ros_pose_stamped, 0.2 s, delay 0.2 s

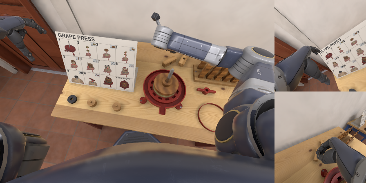R 571 -205 188, 39 12 -91, 31 -95 1, 0, tips 15 43 124, 23 53 125, 6 52 125, -10 41 61, -21 40 55. L 473 339 352, 17 -4 -99, -96 20 -17, 96, tips 15 13 123, 23 -106 124, 6 -106 125, -10 -40 66, -21 -39 60. Base. Head -5 65. Camera 94 -4 682, 42 -4 -91, -9 -100 0
right_pose: {position: {x: 0.5715, y: -0.2047, z: 0.1880}, orientation: {x: -0.966, y: -0.157, z: -0.206, w: 0.028}}
right_gripper: {position: 0.0000}
right_thumb: {thumb_x: 0.0153, thumb_y: 0.0434, thumb_z: 0.1238}
right_index: {index_x: 0.0235, index_y: 0.0528, index_z: 0.1251}
right_middle: {middle_x: 0.0064, middle_y: 0.0518, middle_z: 0.1251}
right_ring: {ring_x: -0.0103, ring_y: 0.0413, ring_z: 0.0609}
right_little: {little_x: -0.0213, little_y: 0.0401, little_z: 0.0552}
left_pose: {position: {x: 0.4727, y: 0.3385, z: 0.3518}, orientation: {x: -0.628, y: 0.774, z: -0.069, w: 0.053}}
left_gripper: {position: 0.0960}
left_thumb: {thumb_x: 0.0155, thumb_y: 0.0129, thumb_z: 0.1228}
left_index: {index_x: 0.0235, index_y: -0.1057, index_z: 0.1237}
left_middle: {middle_x: 0.0061, middle_y: -0.1062, middle_z: 0.1251}
left_ring: {ring_x: -0.0100, ring_y: -0.0404, ring_z: 0.0662}
left_little: {little_x: -0.0211, little_y: -0.0390, little_z: 0.0598}
base: {forward: 0.0000, left: 0.0000, turn_left: 0.000}
head: {pan: -0.089, tilt: 1.135}

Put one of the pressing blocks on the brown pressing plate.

right_pose: {position: {x: 0.5831, y: -0.2283, z: 0.1620}, orientation: {x: -0.923, y: -0.351, z: -0.153, w: 0.046}}
right_gripper: {position: 0.0202}
right_thumb: {thumb_x: 0.0153, thumb_y: 0.0264, thumb_z: 0.1238}
right_index: {index_x: 0.0237, index_y: 0.0665, index_z: 0.1251}
right_middle: {middle_x: 0.0059, middle_y: 0.0673, middle_z: 0.1250}
right_ring: {ring_x: -0.0103, ring_y: 0.0393, ring_z: 0.0649}
right_little: {little_x: -0.0213, little_y: 0.0391, little_z: 0.0592}
left_pose: {position: {x: 0.4725, y: 0.3382, z: 0.3520}, orientation: {x: -0.628, y: 0.774, z: -0.069, w: 0.053}}
left_thumb: {thumb_x: 0.0153, thumb_y: 0.0127, thumb_z: 0.1228}
left_index: {index_x: 0.0235, index_y: -0.1055, index_z: 0.1238}
left_ring: {ring_x: -0.0102, ring_y: -0.0405, ring_z: 0.0657}
left_little: {little_x: -0.0206, little_y: -0.0389, little_z: 0.0595}
base: {forward: -0.0001, left: 0.0001, turn_left: 0.000}
